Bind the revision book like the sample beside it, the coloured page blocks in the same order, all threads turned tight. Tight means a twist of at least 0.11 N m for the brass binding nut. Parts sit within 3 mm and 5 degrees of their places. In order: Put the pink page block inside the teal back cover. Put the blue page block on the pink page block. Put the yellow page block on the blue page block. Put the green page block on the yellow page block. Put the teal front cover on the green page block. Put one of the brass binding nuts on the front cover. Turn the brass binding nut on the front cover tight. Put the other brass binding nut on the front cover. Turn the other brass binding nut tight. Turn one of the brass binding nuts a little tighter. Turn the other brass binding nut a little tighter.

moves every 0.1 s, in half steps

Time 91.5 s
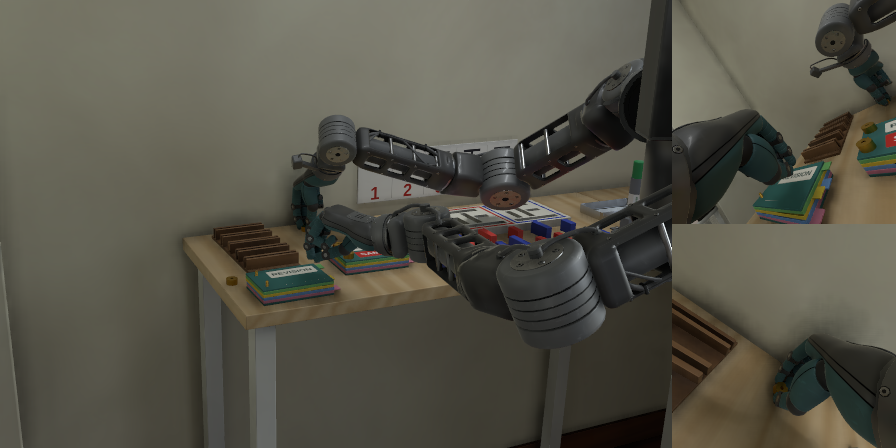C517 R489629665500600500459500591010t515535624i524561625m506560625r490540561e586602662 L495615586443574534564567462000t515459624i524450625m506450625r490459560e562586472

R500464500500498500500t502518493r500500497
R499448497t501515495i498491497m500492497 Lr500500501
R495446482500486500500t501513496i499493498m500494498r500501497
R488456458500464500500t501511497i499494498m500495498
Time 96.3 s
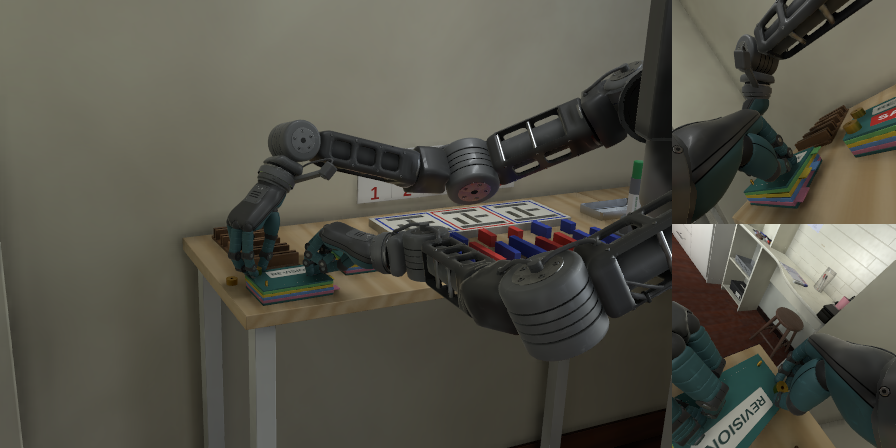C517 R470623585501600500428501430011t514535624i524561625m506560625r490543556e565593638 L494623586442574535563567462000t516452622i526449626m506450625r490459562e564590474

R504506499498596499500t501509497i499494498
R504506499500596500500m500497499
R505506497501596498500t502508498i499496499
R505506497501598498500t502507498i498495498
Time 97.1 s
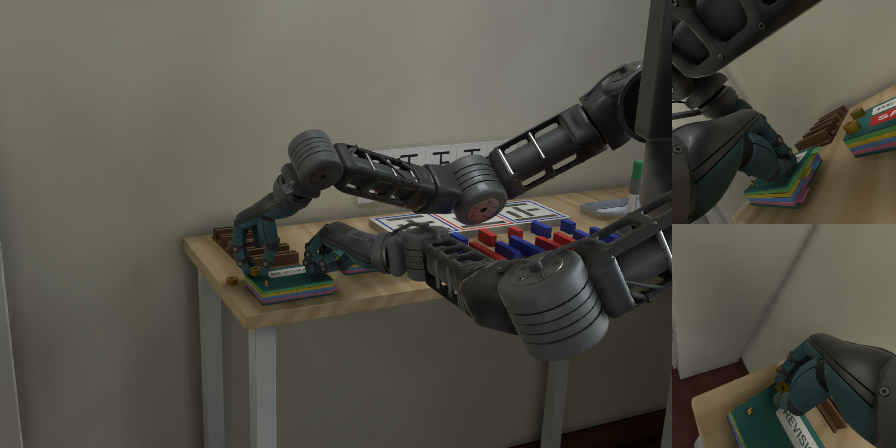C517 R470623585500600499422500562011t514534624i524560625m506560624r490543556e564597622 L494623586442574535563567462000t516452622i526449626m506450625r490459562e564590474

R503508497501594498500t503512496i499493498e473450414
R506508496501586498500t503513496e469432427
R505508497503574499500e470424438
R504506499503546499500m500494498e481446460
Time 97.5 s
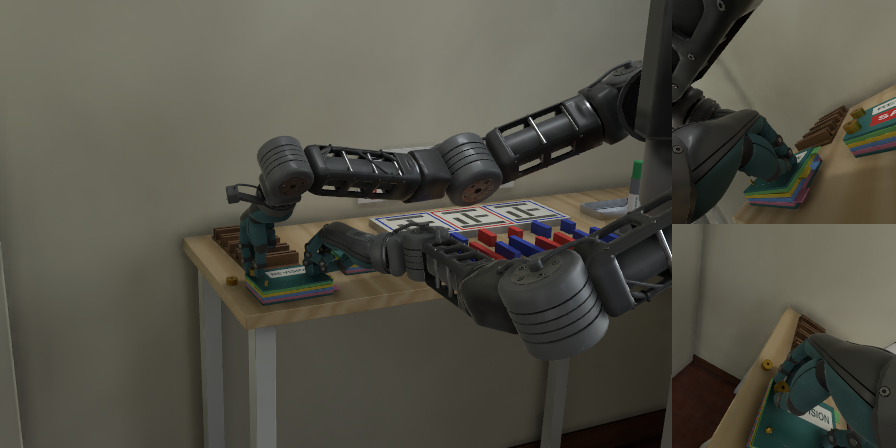C517 R470623584499600500469500595011t514535624i524560625m506560625r490543556e558584607 L494623586442574535563567462000t516452622i526449626m506450625r490459562e564590474

hold
hold
R504506499499500497500
hold
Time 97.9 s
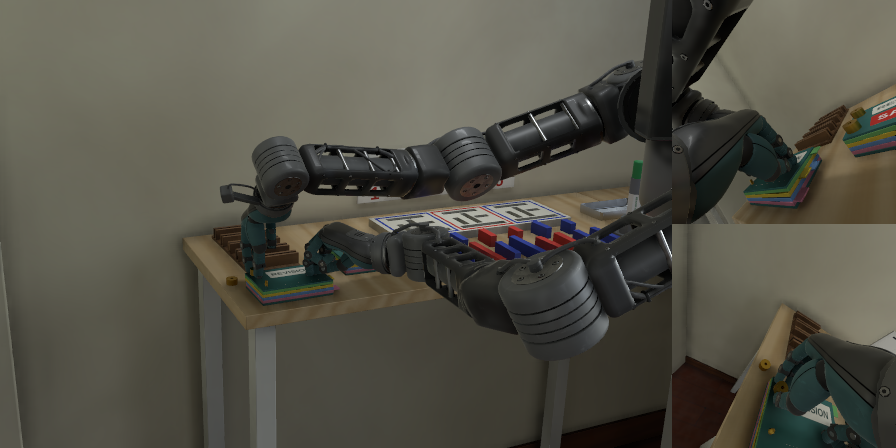C517 R470623584499600500472500596011t515535624i524561625m507560625r490543556e557581605 L494623586442574535563567462000t516452622i526449626m506450625r490459562e564590474

hold
R504502499501496498500t502508498i499495499m500496499
R504498499501492498500t500502500i500499500m500499500
R504498499500490500500t500499500i500501500m500501500e498504520 Lt499504501i498504498m500501499
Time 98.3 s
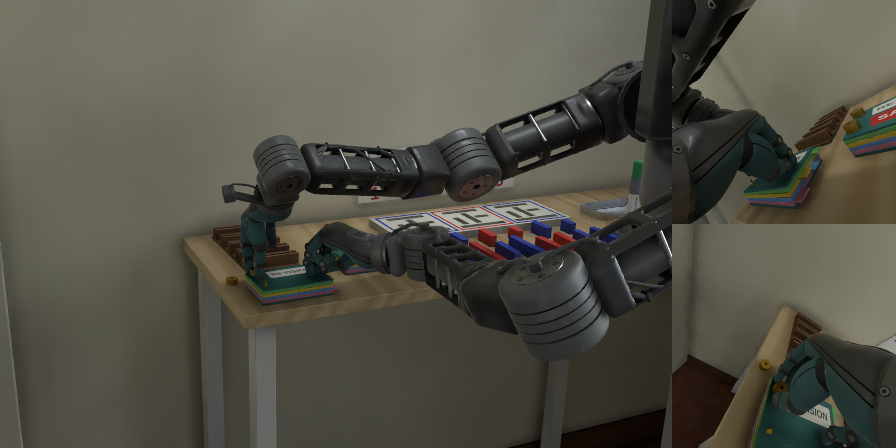C517 R470622584500600500468500595013t515534624i525562626m507561625r490543556e557582605 L494623586442574535563567462000t516452622i526449626m506450625r490459562e564590474

R504498499500490500500t500497500i500503500m500503500e497502522 Lt499500500i497507497m500505498
R503498499500490500500t500494500i500505500m500505500e499502516
R503500499500486500500t500493500i499506500m500506500r500498504
R500502500500458500500i499504500r500497506
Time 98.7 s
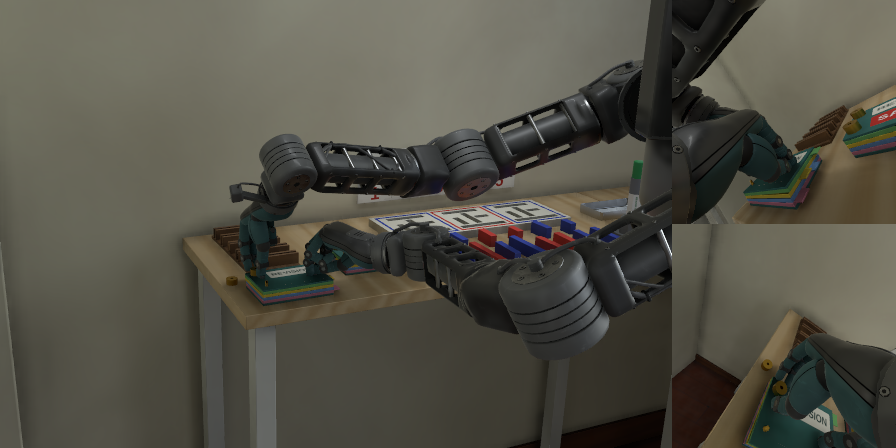C517 R470622584500600500457500590025t515527624i524568625m507567625r490542558e557583610 L494623586442574535563568462000t516452622i525451625m506450626r490459562e564590474

R499502504500428500500i499501500r500497507
R501500504500410500500r500499506
R504500501500404500500
R502500501500402500500
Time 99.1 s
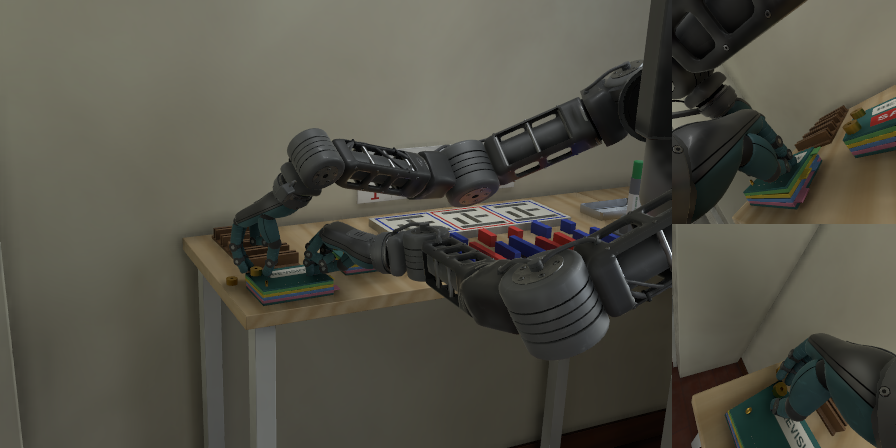C517 R470622585500600501415500552027t515526624i523568625m507568625r490540565e562591628 L494623586442574535563567462000t516452622i525451625m506450626r490459562e564590474

R502500501499402502500
R500498500497402501500
R500498500498402499500
R500498500497404501500
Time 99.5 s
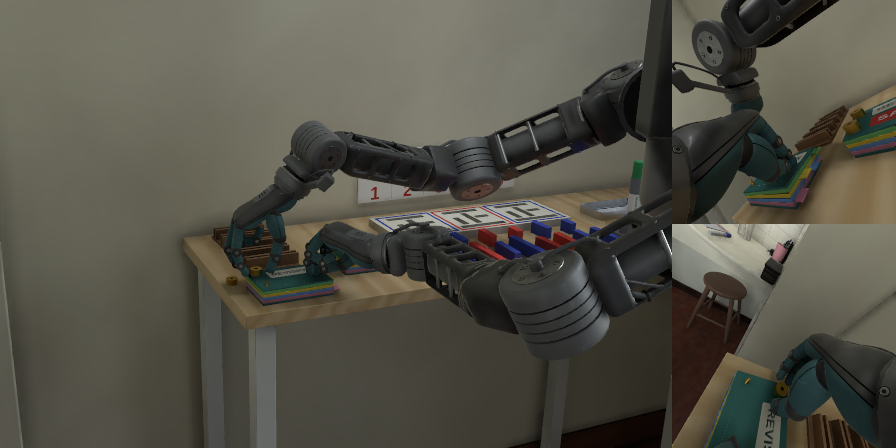C517 R470622585500600501404501472027t515526624i523568625m507568625r490540566e566593642 L494623586442574535563568462000t516452622i525451625m506450626r490459562e564590474

R499498502497406501500
R499500502499406502500
R498498499499406502500
R498498499500408500500
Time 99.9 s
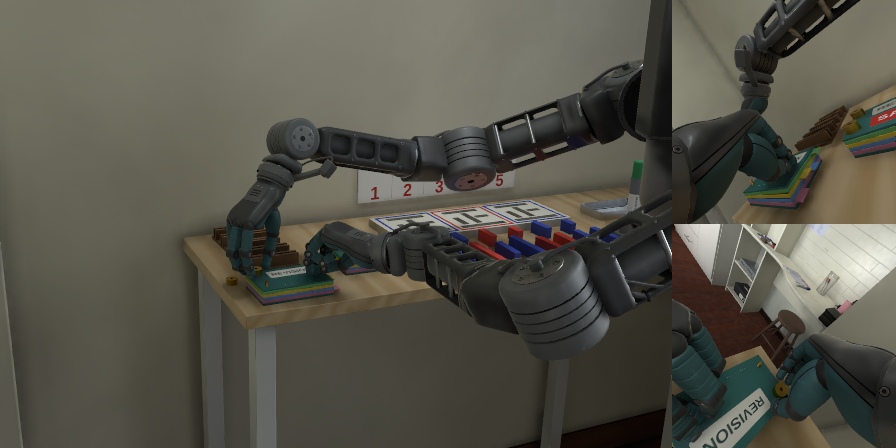C517 R470622585500600500444500417027t515526624i523568625m507568625r490540566e563588642 L494623586442574535563568462000t516452622i525451625m506450626r490459562e564590474

R500500500500410500500
R501504498499434502500
R503514497499470502500
R504516499
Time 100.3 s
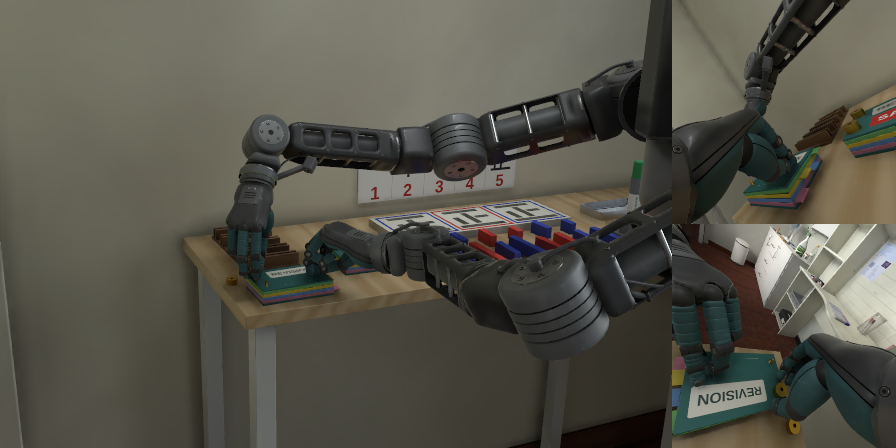C517 R470623585500600499480499402027t515526624i523568625m507568625r490540566e557580632 L494623586442574535563567462000t516452622i525451625m506450626r490459562e564590474

hold
hold
Ri500499500m500499500
R504504499501504498500t500504500i500495500m500495500
R505500497501508498500
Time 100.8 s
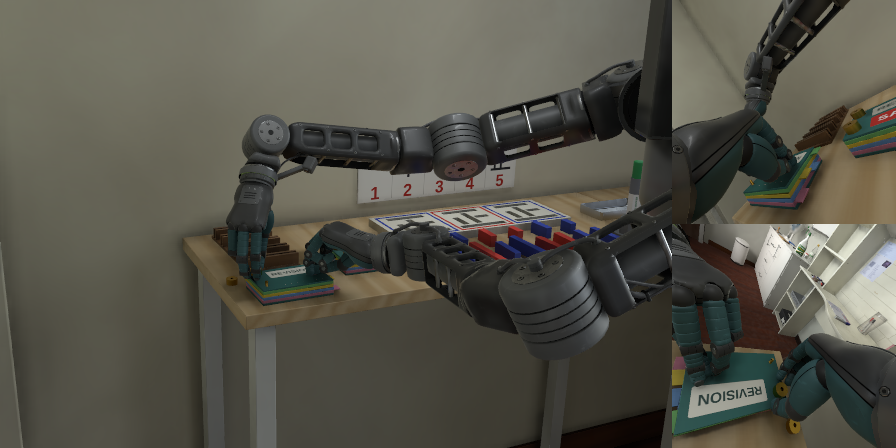C517 R470623585500600500479500402025t515526624i523566626m507566625r490540566e557580632 L494623586442574535563568462000t516452622i525451625m506450626r490459562e564590474

R505498497500510500500t500504500i500495500m500495500
R503498499499508502500t500504500i500496500m500496500
R502500501500508500500
R503502499500516500500t500501500m499500500
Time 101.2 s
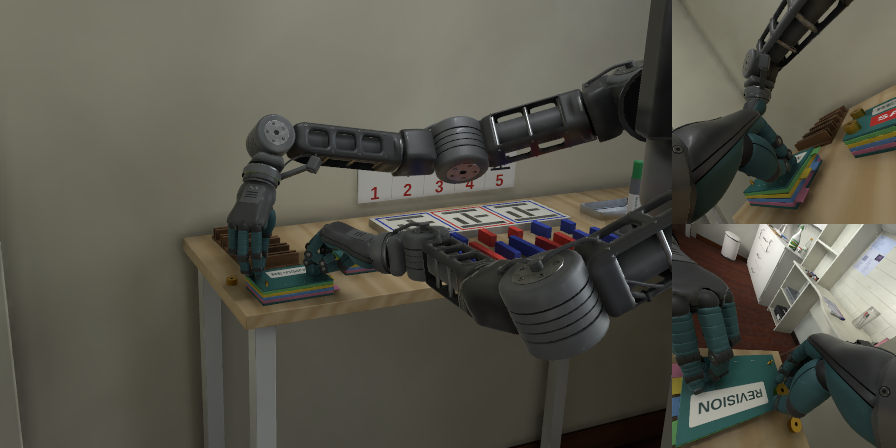C517 R470623584500600500473500404015t515531624i523560626m507561625r490540566e559582634 L494623586442574535563568462000t516452622i525451625m506450626r490459562e564590474

R503502499500544500500t501508497i500496498m499496498r500500499
R502502501501574498500t502516494i499492497m499492496r500500497
R504502499499590497500t502518494i499492497m500492496
R503500497498592499500t503518494i498491497m500491496r500500497
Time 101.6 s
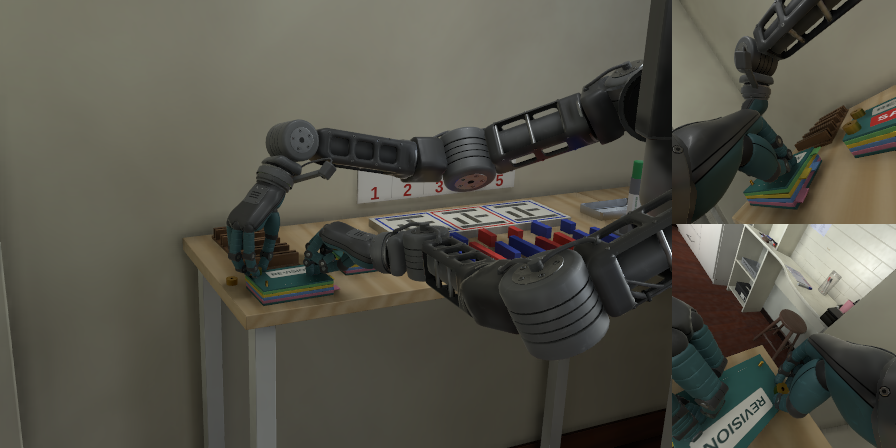C517 R470623585500600501431501427011t515534623i524559625m506560624r490540563e564589642 L494623586442574535563567462000t516452622i525451625m506450626r490459562e564590474

R503500497498594499500t503518494i498490497r500500497
R503502497498596499500m500490496
R503502497498598499500t503517494m500491496r500500497e494510473
R503502497501598498500t503515495i498491497m500491497
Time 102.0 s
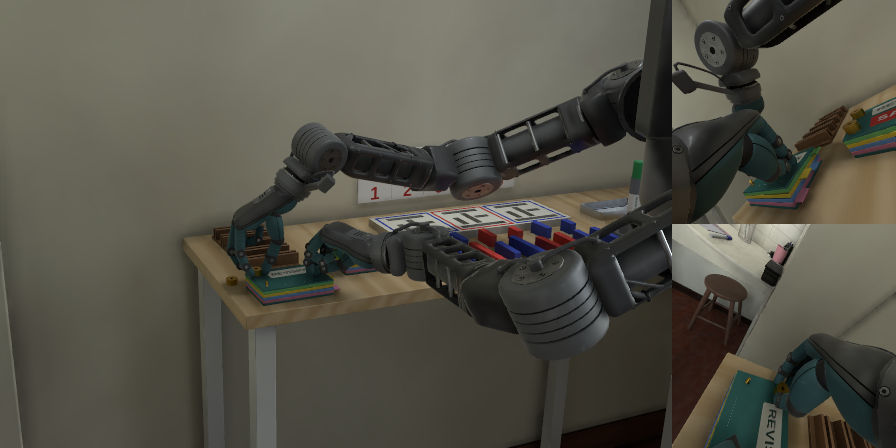C517 R470623584500600500401500490010t514534623i524558625m506560624r490540560e566593642 L494623586442574535563567462000t516452622i525451625m506450626r490459562e564590474

R503504497501598498500t503513496i498493497m499493497r500501497
R503504497501598498500t503511497m499494498
R503504499499598497500t503509497i499495498
R503504499499598496500i499494498r500501499
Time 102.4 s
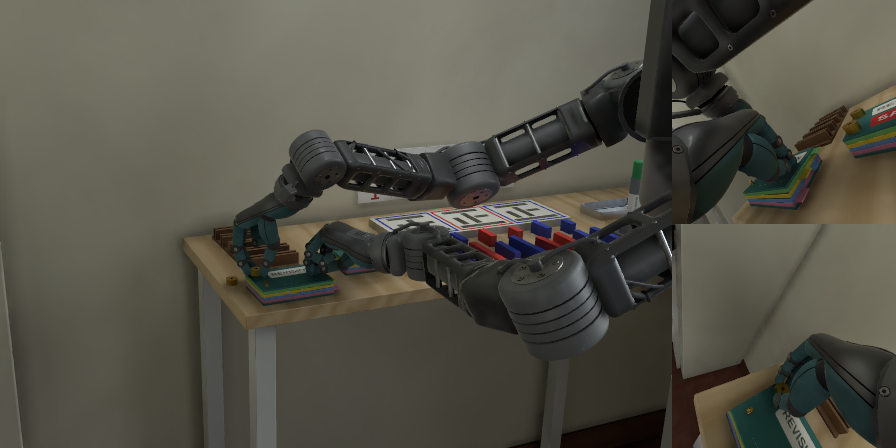C517 R470623584499600499419500558011t515533624i523559625m505560625r490541557e562592626 L494623586442574535563568462000t516452622i525451625m506450626r490459562e564590474

R505504497501594496500e474456404
R506504496501588496500t502512497i499493498r500502499
R505504497501568496500t502513496m500494497e482438425
R507504498501534498500i498492497
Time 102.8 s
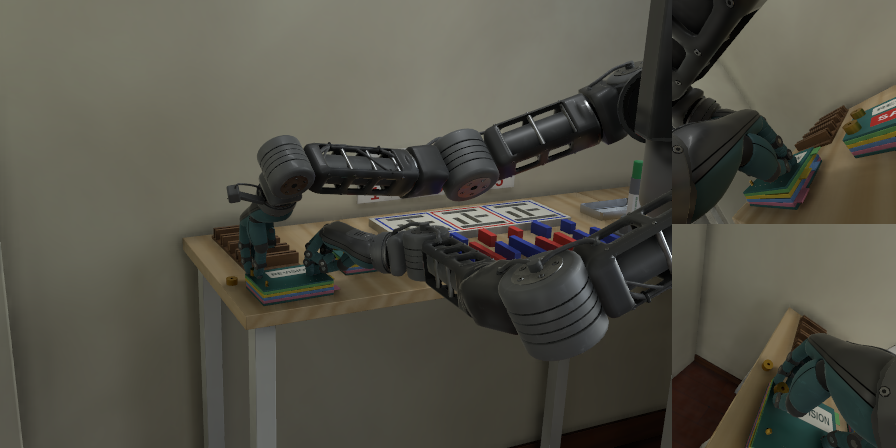C517 R470623584499600500467500594010t515534623i524559625m505560625r490543556e557581608 L494623586442574535563567462000t516452622i525451625m506450626r490459562e564590474

R506504500501510498500t502511496i498492497
Rt501511497
hold
R505502497501498498500t501506498i499496499m500497499
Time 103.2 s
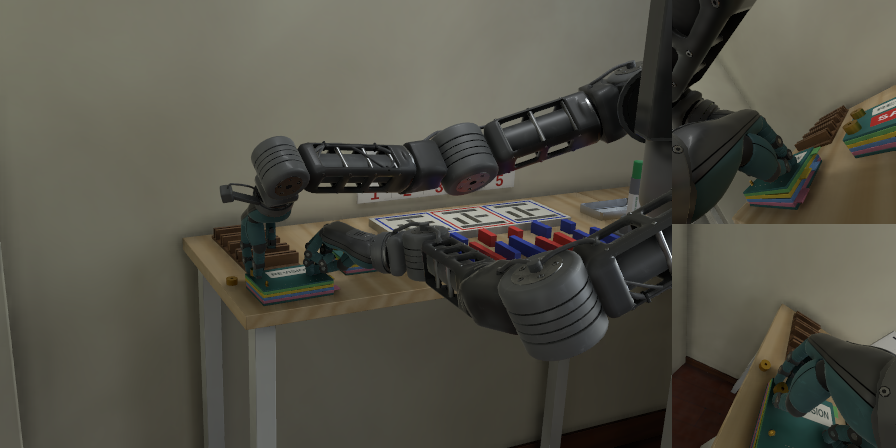C517 R470623584499600500471500596011t515533624i524559625m505559624r490543556e556580607 L494623586442574535563567462000t516452622i525451625m506450626r490459562e564590474

R505500497501494498500t500501500i500499500m500499500
R505498497499492497500t500498500i500502500m500502500e501498517
R504498499499490497500t500496500i500504500m500504500
R504498499500474500500t500494500i500506500m500506500r500499502e499510542
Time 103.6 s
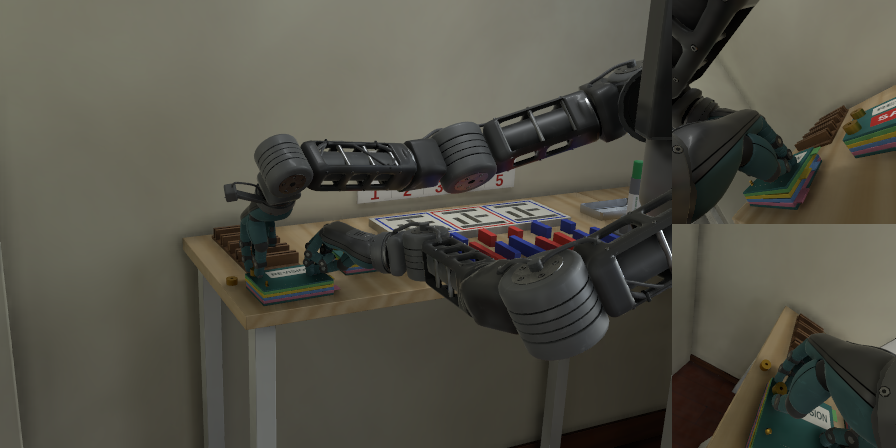C517 R470622584500600500464500593018t515530624i524563625m505563625r490543556e556580609 L494623586442574535563568462000t516452622i525451625m506450626r490459562e564590474

R503500499500442500500i499507499m500506500r500499505
R503502503500416500500i500505500r500499505
R503502503500406500500i500502500m501502500r500499505
R502500501500402500500m501501501r500499505
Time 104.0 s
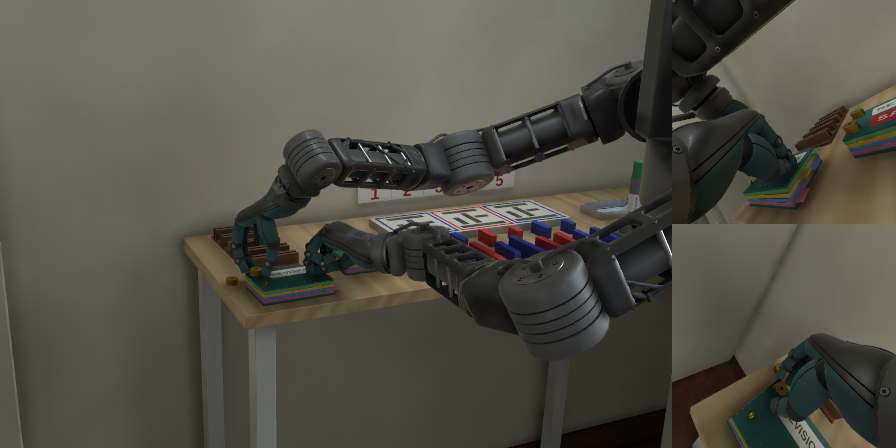C517 R471622584500600500417500555027t516527624i524569625m506568625r490541562e559587627 L494623586442574535563568462000t516452622i525451625m506450626r490459562e564590474

R503500499500400500500t500499501i500499500r500499504
R502500501499402502500r500499503
R502498501499402502500
R499498502497402501500
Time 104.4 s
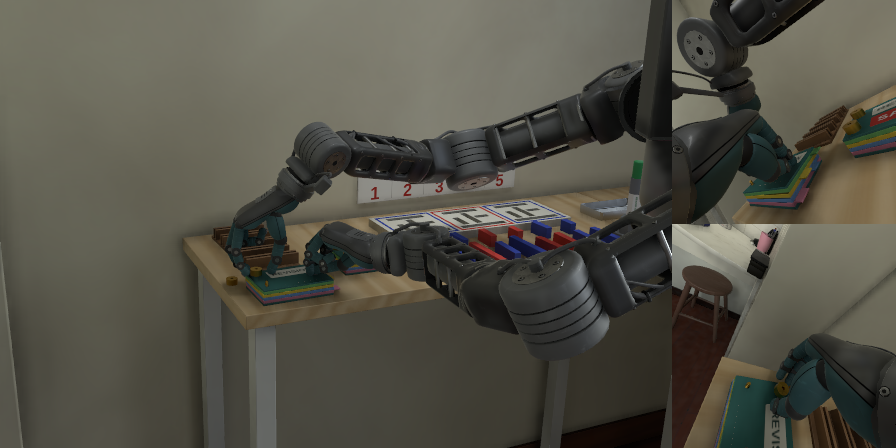C517 R471622584500600501401500484027t515526625i524568625m506568625r490540566e564589643 L494623586442574535563568462000t516452622i525451625m506450626r490459562e564590474

R497498501498404499500
R497498501500408500500
R497498501497410501500
R499500502497410501500
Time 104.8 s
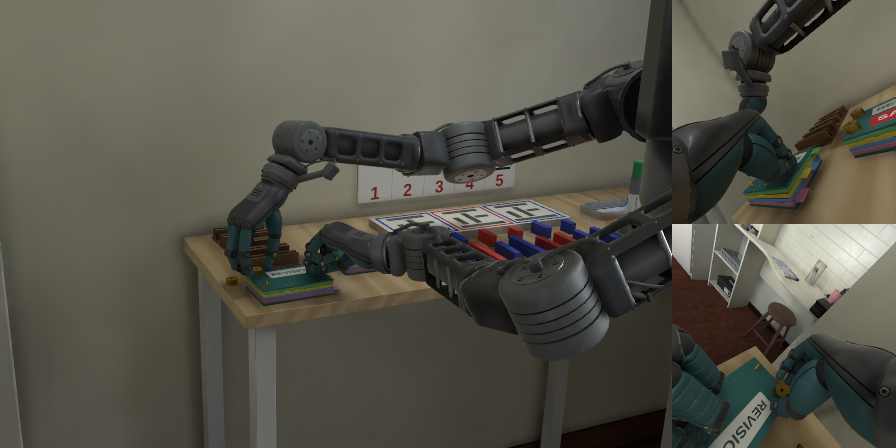C517 R471622585500600500434500425027t515526625i524568625m506568625r490540566e564586646 L494623586442574535563568462000t515452622i525451625m506450626r490459562e564590474

R500500500499408502500
R501500496501412503500
R501508496499442502500
R503516499500476500500
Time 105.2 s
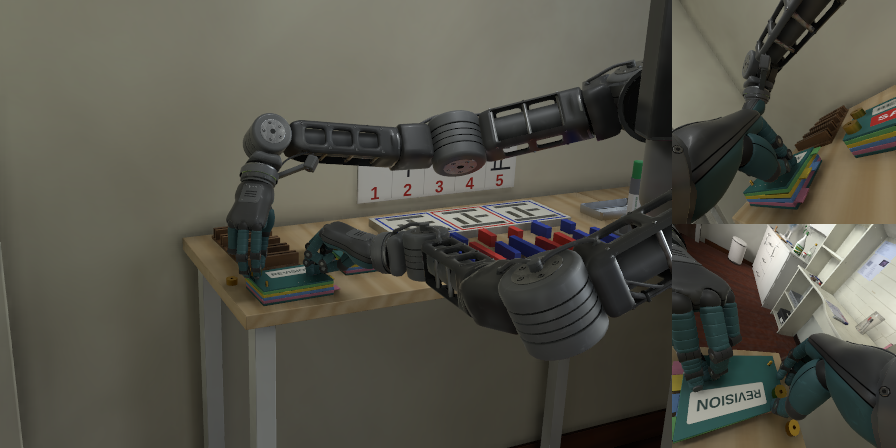C517 R470623584500600499479499402027t515526625i524568625m506568625r490540566e557579634 L494623586442574535563568462000t516452622i525451625m506450626r490459562e564590474

R503516503
Rt499500500
hold
R504510499t499499500
Rt499505500i500496500m500495500
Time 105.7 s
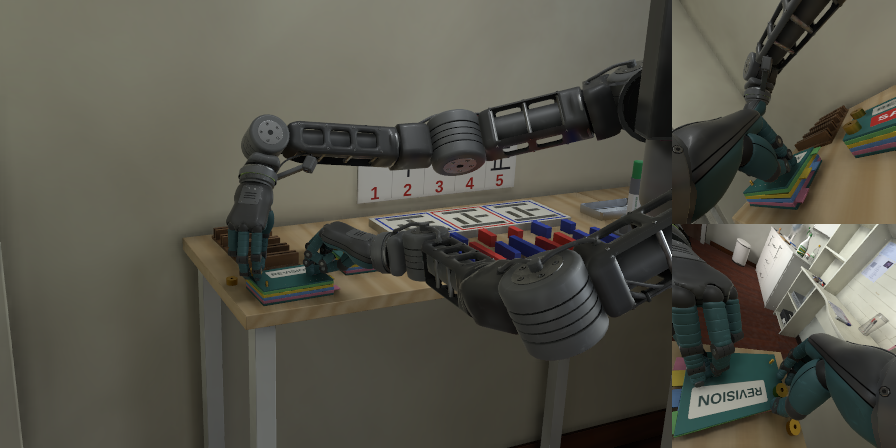C517 R470623584500600500480500402027t516526625i524568625m506568625r490540566e557578633 L494623586442574535563568462000t516452622i525451625m506450626r490459562e564590474

R504504499500504500500
R504496499500508500500i500495500m500494500
R505496497500510500500t500505500i500495500m500496500
R503498499500510500500t500505499i500499500m500498499
